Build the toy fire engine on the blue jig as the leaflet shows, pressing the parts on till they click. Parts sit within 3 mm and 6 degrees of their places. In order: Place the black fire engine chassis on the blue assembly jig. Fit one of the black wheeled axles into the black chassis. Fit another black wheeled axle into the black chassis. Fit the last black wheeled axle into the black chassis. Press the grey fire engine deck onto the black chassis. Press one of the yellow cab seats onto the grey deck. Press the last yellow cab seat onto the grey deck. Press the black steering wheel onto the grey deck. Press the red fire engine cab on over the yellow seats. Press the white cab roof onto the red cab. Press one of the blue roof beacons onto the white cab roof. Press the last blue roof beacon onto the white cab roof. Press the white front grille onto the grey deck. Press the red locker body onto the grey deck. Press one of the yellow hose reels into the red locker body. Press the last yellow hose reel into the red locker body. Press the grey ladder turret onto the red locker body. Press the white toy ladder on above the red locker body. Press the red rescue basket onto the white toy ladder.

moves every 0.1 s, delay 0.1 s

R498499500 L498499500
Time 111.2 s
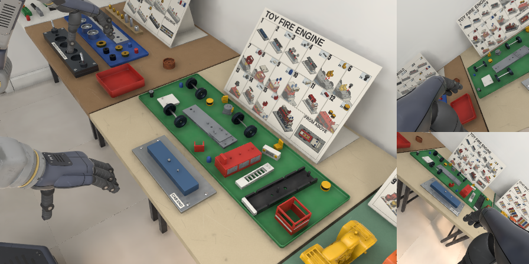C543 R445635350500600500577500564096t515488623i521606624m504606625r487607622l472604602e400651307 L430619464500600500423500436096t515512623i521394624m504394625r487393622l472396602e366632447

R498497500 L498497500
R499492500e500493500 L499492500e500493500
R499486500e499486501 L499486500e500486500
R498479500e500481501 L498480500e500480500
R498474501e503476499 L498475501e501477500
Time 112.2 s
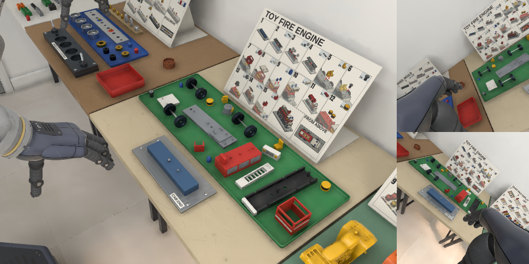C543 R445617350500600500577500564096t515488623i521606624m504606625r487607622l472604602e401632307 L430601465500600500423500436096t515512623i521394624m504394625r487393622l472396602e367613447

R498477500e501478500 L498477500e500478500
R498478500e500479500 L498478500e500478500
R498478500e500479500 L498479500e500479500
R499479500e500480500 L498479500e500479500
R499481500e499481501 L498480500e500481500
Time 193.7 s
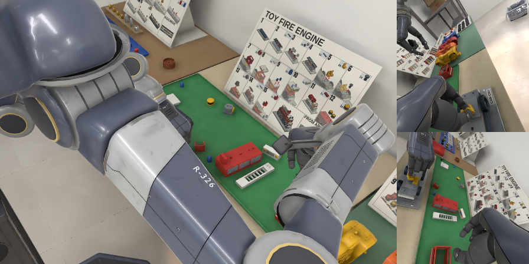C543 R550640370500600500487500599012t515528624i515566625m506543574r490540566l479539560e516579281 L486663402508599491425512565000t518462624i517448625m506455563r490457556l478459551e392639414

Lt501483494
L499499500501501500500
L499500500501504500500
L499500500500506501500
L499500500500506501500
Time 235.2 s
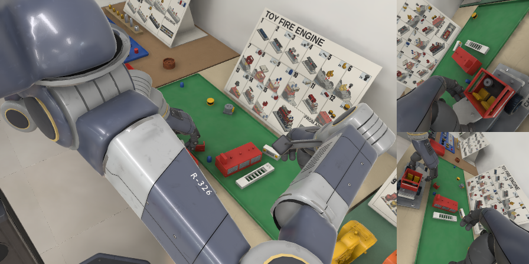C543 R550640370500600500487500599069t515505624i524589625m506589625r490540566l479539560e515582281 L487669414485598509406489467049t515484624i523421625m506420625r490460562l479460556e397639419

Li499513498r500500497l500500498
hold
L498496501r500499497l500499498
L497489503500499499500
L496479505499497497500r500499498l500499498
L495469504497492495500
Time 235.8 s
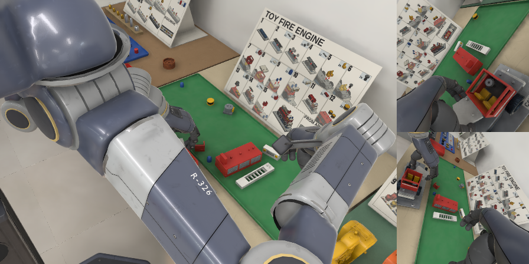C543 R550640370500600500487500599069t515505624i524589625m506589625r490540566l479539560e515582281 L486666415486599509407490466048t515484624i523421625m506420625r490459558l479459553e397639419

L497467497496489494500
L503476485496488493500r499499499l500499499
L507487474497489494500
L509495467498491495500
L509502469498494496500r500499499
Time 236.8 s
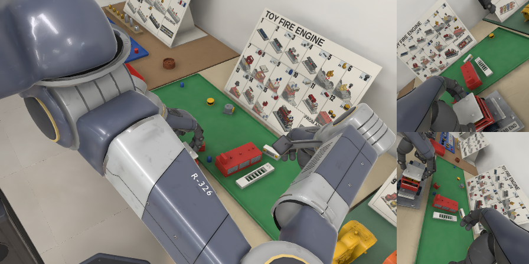C543 R550640370500600500487500599069t515505624i524589625m506589625r490540566l479539560e515582281 L491656399500600500417500444048t515484624i523421625m506420625r490457556l478458551e412639428

hold
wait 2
L499500501
L499501501
L499503500
L499504500
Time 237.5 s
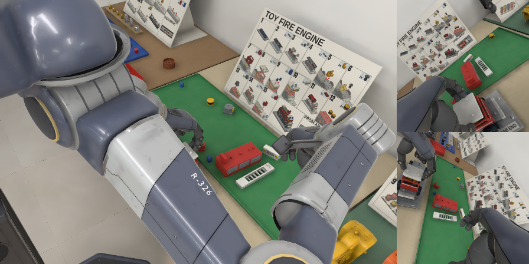C543 R550640370500600500487500599069t515505624i524589625m506589625r490540566l479539560e515582281 L491657399500600499417500444048t515484624i523421625m506420625r490457556l478458551e412639428

L499504500
L499504500
L498504500
L498504500
L498504500
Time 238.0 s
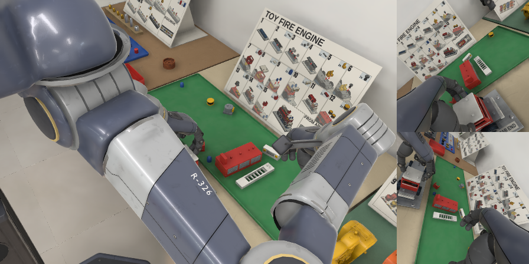C543 R550640370500600500487500599069t515505624i524589625m506589625r490540566l479539560e515582281 L491659399500600499417500444048t515484624i523421625m506421625r490457556l478458551e410639427

L499503501
L499503501
L499505501
L499506500
L499500500500500500500
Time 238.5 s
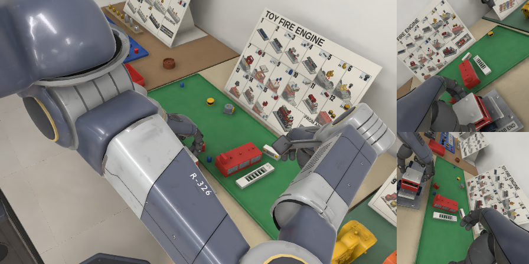C543 R550640370500600500487500599069t515505624i524589625m506589625r490540566l479539560e515582281 L491660399501600499417500444048t514485624i523422625m506421624r490457556l478458551e409639427

hold
hold
hold
hold
hold
Lt502477496i499511499m501510499
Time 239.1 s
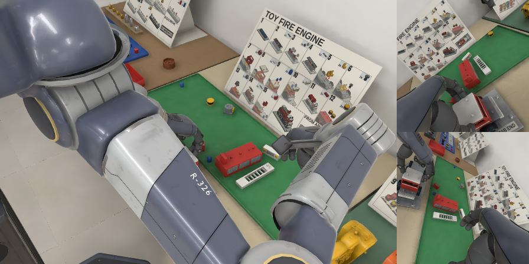C543 R550640370500600500487500599069t515505624i524589625m506589625r490540566l479539560e515582281 L491660399500600499417500444048t514485624i523421625m506421625r490457556l478458551e409639427

L498500501t501489499i500505500m500505500
L498499501t500501500i500499500m499500500
Lt500502500i500499500m499499500
L499500500t500503500i500497500m500497500
Lt500503500i500496500m500496500
Lt500507500i500494500m500494500r500501502l500501502
Lt500505500m500496500r500501504l500501503
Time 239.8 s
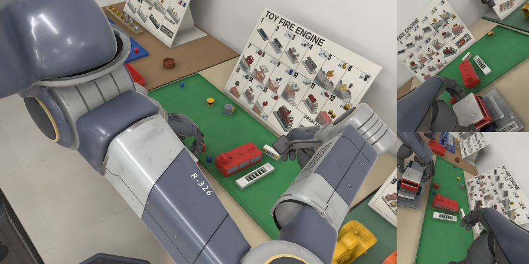C543 R550640370500600500487500599069t515505624i524589625m506589625r490540566l479539560e515582281 L491660399500600499417500444055t515488624i524418625m506418625r490457556l478458551e409639427

Lr500503505l501502506
Rm500499500 Lr500501506l500501503
Rt500496501i498505501m499489498 Ll501502504
Rt500490500i495511500m498466481 Lr500499503l501501503
Rt500485499i494513499m499459463 Lr500500502l501501503
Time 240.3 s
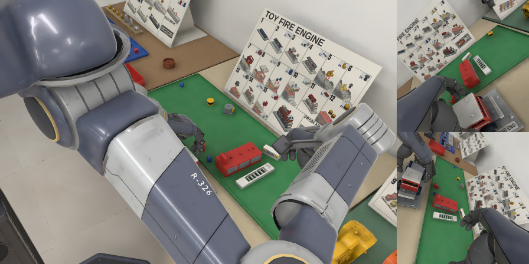C543 R550640370500600500487500599069t515503625i523592626m506582624r490540566l479539560e515582281 L491660399500600499417500444064t515493624i524414625m506414625r490460563l478461557e409639427

Rt500487498i493511498m501470457 Lt500499500r500500502
Ri496507498m501487471 Ll500500501
Lr500500501
Rm500499494
Rm501500495
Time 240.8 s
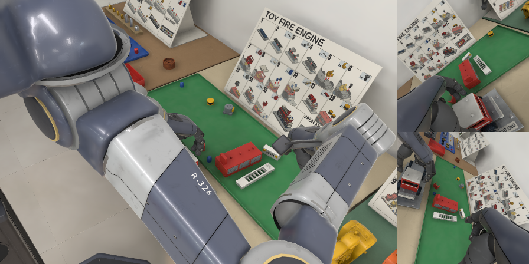C543 R550640370500600500487500599070t515488623i516603625m506543578r490540566l479539560e515582281 L491660399500600499417500444064t515493624i524414625m506414625r490460566l479461559e409639427

R496501503t500510501i499495500 L498497500
R490506511t500516501i499488500 L498488500
R482511520t500515501 L497480505500502500500
R474517530500501500500t500512500i500494499e510506512 L493480520500507500500
R469521537t500513500i500492499e514507518 L489483537500512501500
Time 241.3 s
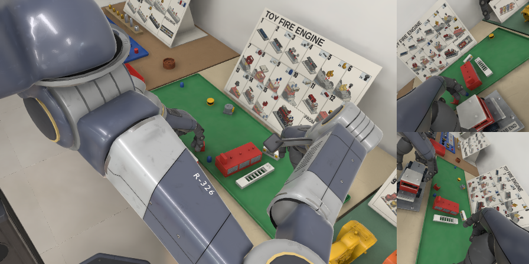C543 R545644376500600500487500599049t515503624i515590625m507544574r490540566l479539560e517584284 L491654401500600499416500446064t515493624i524414625m506414625r490460566l479461559e408639426

R465523541t500514500i500488500e517508523 L484487550500516500500
R463524542t500512500i500488500e517513528 L482490556500519500500
R463525542500501499500t500510500i500488500e517516532 L481492559501520500500
R464525543t500508500i500488500e515519536 L482492560501521499500
R464525544501501500500t500508500i500488500e511524539 L483491560501521499500
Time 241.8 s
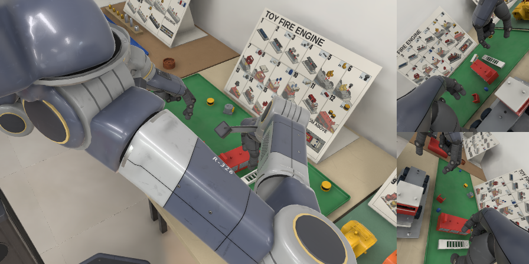C543 R528656396500600499488501599026t515519624i515577625m507544574r490540566l479539560e525589296 L483649426499600499404499472064t515493624i523414625m506414625r490460566l479461559e393639414

R465524542t500499500i500498500e505528540 L483491559501521500500
R468522537500501500500t500507498i501492498m500500499r500500499l500500499e500527536 L482492558501521500500
R474519529t500504500i500496500m499500500r499500500e496524530 L481491558500521500500
R483518518t500504500e495518519 L481491558500521500500
R491515509501501499500t500502501i500500501r500500501e495512510 L482491556500520500500
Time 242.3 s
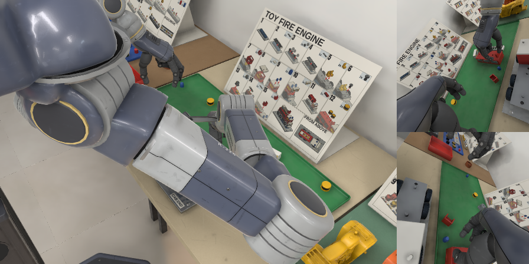C543 R510670418500600499489501599010t515528624i515564625m506544573r490540566l478539559e526604318 L473644463500600500401500515064t515493624i523414625m506414625r490460566l479461559e407639430

R496508502t500506498i501493498r500500499 L485491551501518500500
Rt500501500i500499500r501500500 L487493544501516500500
Ri500501500m500500501l501500501 L489495533500512500500
Rr500500501 L493496522500508500500
L496497510
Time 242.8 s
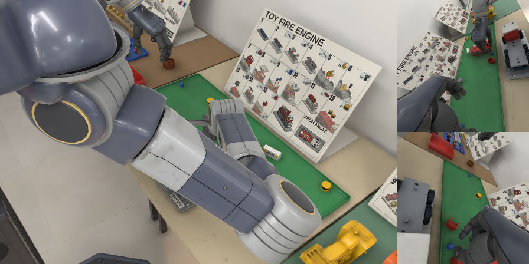C543 R509673420501600500490500600008t515530624i516563625m506544574r491540566l479539559e526606319 L466640487500600500410500543064t515493624i523414625m506414625r490460566l479461559e412633450

hold
hold
hold
L500500499
hold
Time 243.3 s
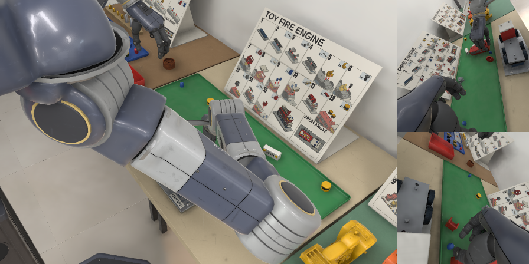C543 R509673420501600500490500600009t515530624i516563625m506544575r490540566l479539560e526606319 L465640488500600500410500545064t515493624i523414625m506414625r490460566l479461559e412632451

L500500499
L500500499
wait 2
R499507500
R500515500500500501500
R499518500
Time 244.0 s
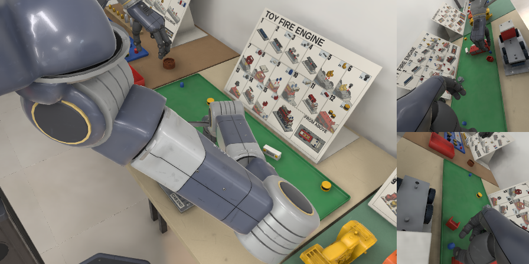C543 R509676420500600500490500600009t515530624i516563625m506544575r490540566l479539560e525607319 L465640488500600500410500545064t515493624i523414625m506414625r490460566l479461559e412632451

R499517499t500502500i500498500
R499513499t500504499i500497499m500500499r500500499l500500499
R500509499t500502500i500499500
R499505499t500504499i500497499
Rt501508498i501493498m500500497r500501498l500500498
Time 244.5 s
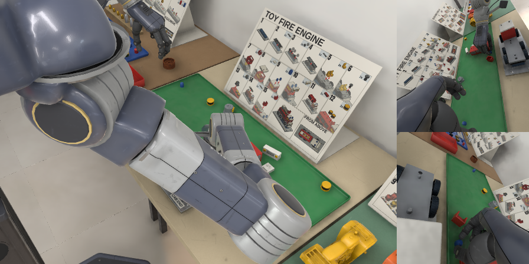C543 R509683420500600500490500599005t515533624i516561625m506544574r490540566l479539559e523609320 L465640488500600500410500545064t515493624i523414625m506414625r490460566l479461559e412632451

Rt500499501i500501501m500500501r500500501l500500501
Rt500502500i500499500m500500501r500501500l500499500
Rt501507498i501494498m500500498r500500498l500500499
Rt501514496i502487496l501500497
Rr500500497
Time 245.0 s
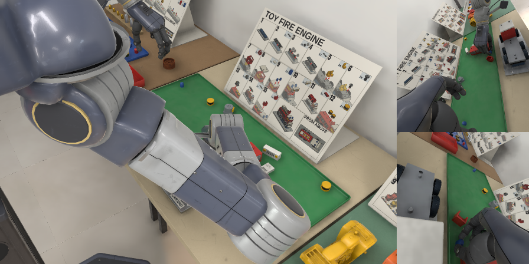C543 R509683420500600500490500600001t515535624i516559624m506544572r490540564l479539558e523609320 L465640488500600500410500545064t515493624i523414625m506414625r490460566l479461559e412632451

Rm500500497r500500497l501501497
Ri501488496m500500497r500500497
Rm500500497r500500497l500500498
R500498499m500500497r500500497l500500498
R500491499
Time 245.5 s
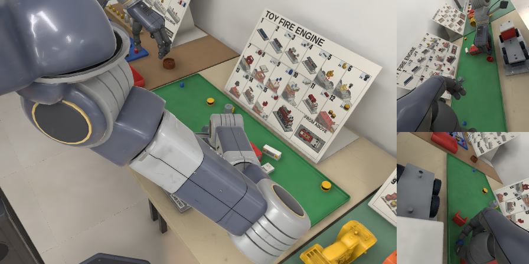C543 R509683420500600500490500600000t515536624i516558625m506544567r490540559l479540554e523609320 L465640488500600500410500545064t515493624i523414625m506414625r490460566l479461559e412632451

R499482500m500500497r500501497l500501498
R499471500
R499463498m500500497l500501498
R496456495e511482494
R491453489m500501498r499501499l500501499e510480491
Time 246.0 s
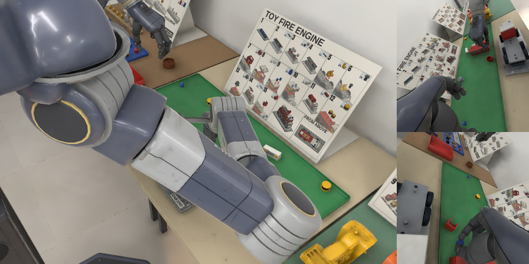C543 R509669419500600500490500600000t515536624i516558625m506544564r490541557l478541551e525606318 L465640488500600500410500545064t515493624i523414625m506414625r490460566l479461559e412632451

R483460477e503485481
R475471467e495492472
R471480461e489495467
R470486460e486496467
R473492465e485497471
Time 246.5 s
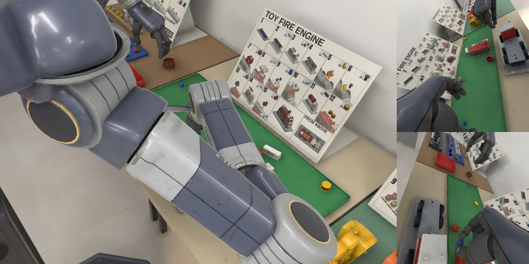C543 R496651402500600500490500600001t515536624i516558625m506545562r490542556l478542551e523599302 L465640488500600500410500545064t515493624i523414625m506414625r490460566l479461559e412633451

R478498472e486498477
R487506484
R494511494
R498508498
R499503499
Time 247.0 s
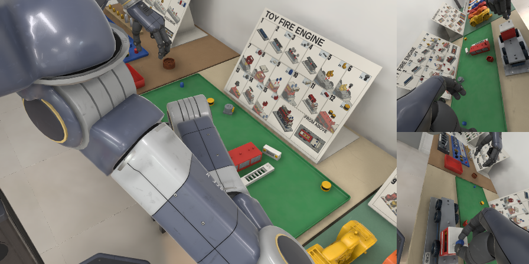C543 R490653394500600500490500600001t515536624i516558625m506545562r490542556l478542551e518599294 L465640488500600500410500545064t515493624i523414625m506414625r490460566l479461559e412633451

hold
hold
hold
R498501500500501501500 L499500499
R498502500500501502500
R498503500
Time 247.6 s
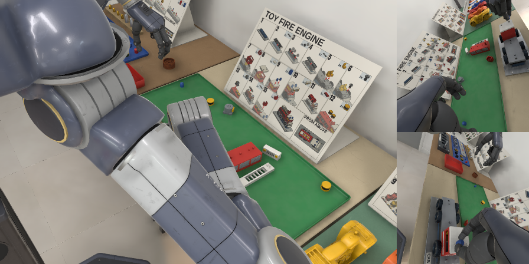C543 R489654394498600500491500600001t515536624i516558625m506545562r490542556l478542551e518600294 L465640488500600500410500545064t515493624i523414625m506414625r490460566l479461559e412633451

R499504499
R499504499
R499504499
R499504500
R499504500
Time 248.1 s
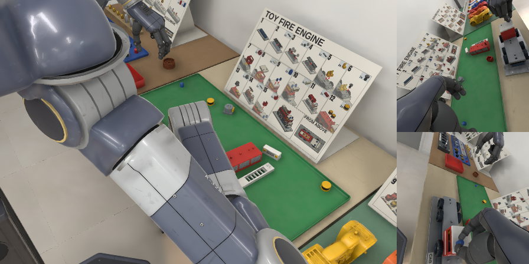C543 R489656394498600500491500600001t515536624i516558625m506545562r490542556l478542551e517600294 L465640488500600500410500545064t515493624i523414625m506414625r490460566l479461559e412633451

R499504499
R499503499
R500504499
R500505499
R500506499500500500500
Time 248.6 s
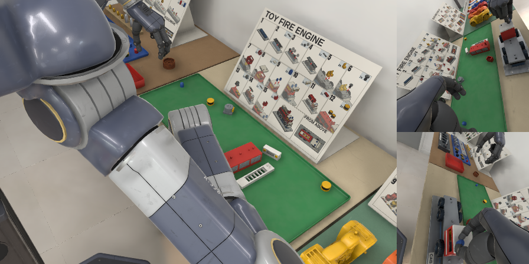C543 R489657394498600500491499600001t515536624i516558625m506545562r490542556l478542551e517601294 L465640488500600500410500545064t515493624i523414625m506414625r490460566l479461559e412633451

R500507500
R500499500
hold
hold
hold
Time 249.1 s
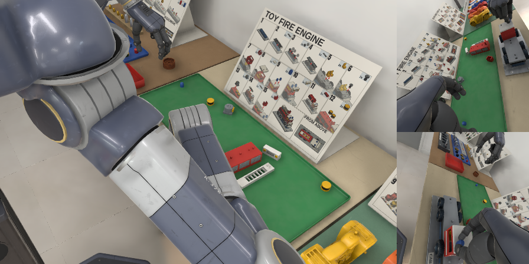C543 R489657394498600500491500600001t515535624i516558625m506545562r490542556l478542551e517601294 L466640488500600500410500545064t515493624i523414625m506414625r490460566l479461559e412633451

hold
hold
R499501499t501508498i501493498r500501500
R499502499t500501500i500499500r500501500
Rt500499500i500501500r500499500
Rt500498500i500502500r500499500
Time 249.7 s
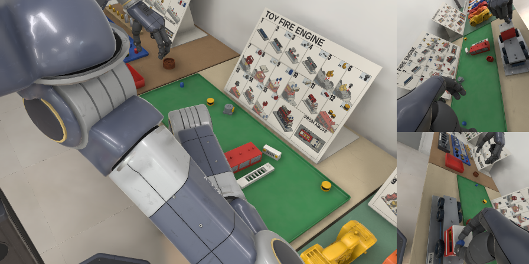C543 R489657394498600500491500600003t515534624i516559625m506545562r490542556l478542551e517601294 L465640488500600500410500545064t515493624i523414625m506414625r490460566l479461559e412633451

Rt500496500i500504500
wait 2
R499490499t500497500i499503500 L506508505500498500500t500492500i500508500m501508500
R502480498t500497500 L513518512500495500500t500488500i500512500m501512500
R513474494t500498500m500499504r500499502l500499503 L519527517500492500500t500488500i500512500m500512500
R526474489500499499500r500499506 L523534521500490500500t500490500i500511500m500511500
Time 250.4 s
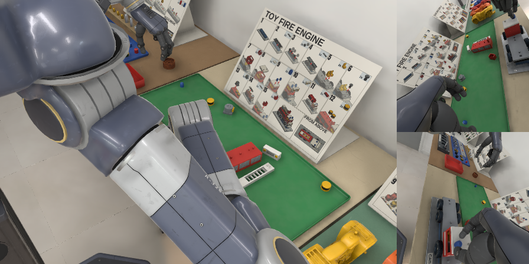C543 R490652394498600500491500600009t515530624i515564625m506545562r490541556l478542551e519596293 L469645492500600500408500540047t515484624i524422625m507423625r490460566l479461559e413633451

R540481483m500499508r500500505l501498506 L527538524501489500500t500496500i500505500m500505500
R552489478500499500500m500500505r500500504l500499503 L529540526501488499500t500497500i500504500m500504500
R558492476500499500500i500500501r500500502l500500503e492462478 L526537524501489499500t501500500i500501500m500501500
R558493476500499499500m500500502r500500502l500500502e488482483 L522532520501491499500t501495499i500504499m500503499
R557493476m500500502r500500502e488496487 L514525513501494499500t500497500i500501500m500501500
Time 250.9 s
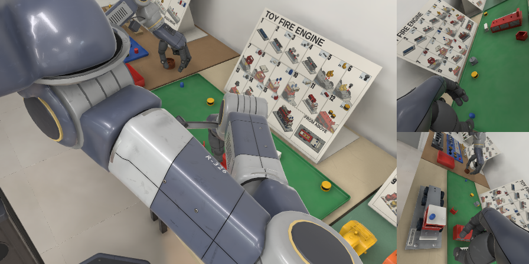C543 R517644383499600500489500599010t515529624i515565625m506544570r490540562l478540557e517575281 L484666505500600499402500521032t515478624i524430625m506431625r490460566l479461559e417630454

R556493476500499499500m500500502r500500502e491503492 L506519506501497499500t500493499i500503499m500503499
R550493478m500500502r500500502l501500501e496504497 L502510502t500501500i500499500m500499500
R544495481500498500500m500500502r500500502e501504501 L500503500501499500500t500501500
R535496485m500500502e504503504 Lm500498501
R524497490500499499500l500499501e504501504
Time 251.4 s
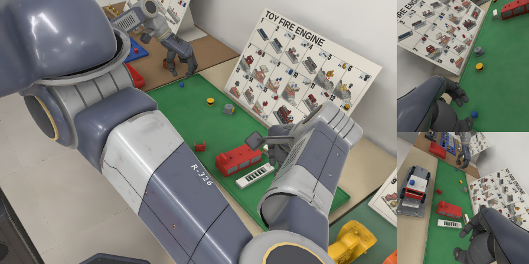C543 R545641372499600500487499599010t515529624i515565626m507543573r490540565l479540559e515577280 L487673508500600500401500516028t515475624i524432625m506431625r490460566l479461559e418630454

R512498495e503500503
Re502500502
hold
hold
hold
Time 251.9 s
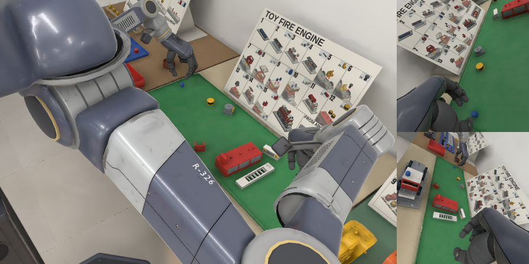C543 R550640370500600500487500599010t515529624i515565626m507543574r490540566l478539560e515577280 L487673508500600500401500516029t515475624i524431625m506431625r490460566l479461559e418630453

hold
hold
L499499500
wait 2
L499507500
L499514501
L500517501
L500517500t500496501i500502501m500505500
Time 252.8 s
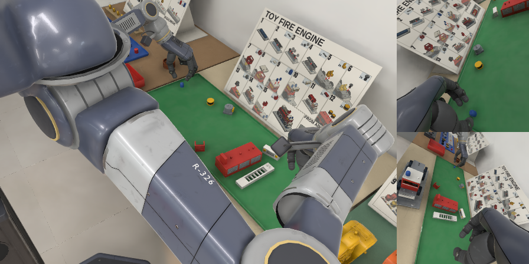C543 R550640370500600500487500599010t515529624i515565626m507543574r490540566l478539560e515577280 L487676508500600500401500516029t515475624i524431625m506431625r490460566l479461559e418630453

L499514500i500503501
L498510500t500495500i500504500m500506500
Lt500495500i500506500m500505500
Lt500494498i500503499m500503499
Lt500497500i500503500m500504500
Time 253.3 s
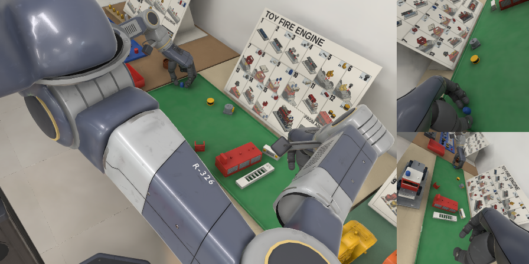C543 R550640370500600500487500599010t515529624i515565626m507543574r490540566l478539560e515577280 L487683508500600500401500516017t515469625i524437626m506438626r490460566l479461559e418630453

L499500499t500495500i500506500m500505500
Lt500498500i500504500
Lt500496500i500506500m500505500
Lt499500500i500506500m500501500
Lt500499499i500501499m500501499
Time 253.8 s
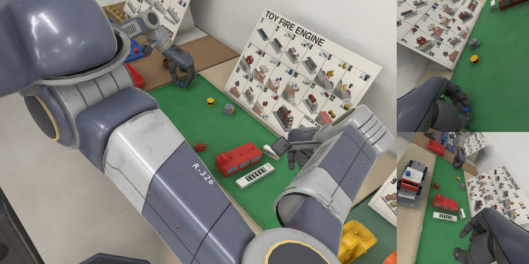C543 R550640370500600500487500599010t515529624i515565626m507543574r490540566l478539560e515577280 L487683508500600500401500516008t515465625i524442626m506443626r490460566l479461559e418631453

Lt500492497i499502498m500504498r500500499l500500499
Lt502485495i499503498m499506497r500500497l501500497
Lt501487496
L499498500i499505498r500500497
L499490499i499507498m500506497r500500497l501500497
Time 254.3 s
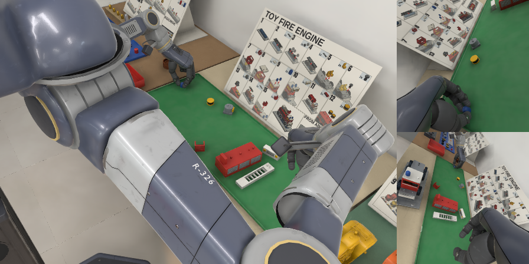C543 R550640370500600500487500599010t515529624i515565626m507543574r490540566l478539560e515577280 L487683508500600500401500516005t516463624i524442625m506444625r490460563l479461557e418631453

L499482495
L500480480r500500497
L502482465i498506498r500500497l500500498
R499499499 L503484453t501488496m500506497
L504486446t501487495i498507497m500507497r500499498l500499498
